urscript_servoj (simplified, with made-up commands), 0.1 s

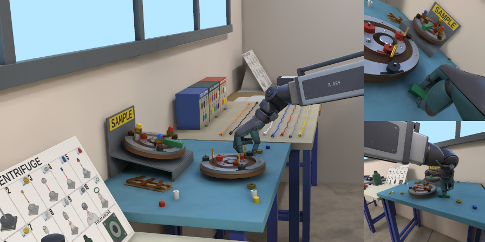R joints 43 75 24 34 -55 -65, 514 -299 868, 0 1 -100, 99 13 0, 16, tips 15 30 122, 24 61 123, 6 62 123, -8 32 78, -18 32 70. Torso joints 700. Base. Camera 244 1431 1369, 27 -94 -21, -96 -27 -4
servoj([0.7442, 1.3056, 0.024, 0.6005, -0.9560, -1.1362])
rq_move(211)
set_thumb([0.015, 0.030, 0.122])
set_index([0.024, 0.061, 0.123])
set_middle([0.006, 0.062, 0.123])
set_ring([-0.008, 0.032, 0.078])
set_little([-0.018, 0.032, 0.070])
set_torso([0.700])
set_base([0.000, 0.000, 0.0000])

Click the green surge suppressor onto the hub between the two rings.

rq_move(255)
set_thumb([0.017, 0.048, 0.116])
set_index([0.022, 0.055, 0.122])
set_middle([0.005, 0.054, 0.120])
set_ring([-0.008, 0.031, 0.074])
set_little([-0.017, 0.031, 0.066])
set_base([0.000, 0.000, -0.0001])
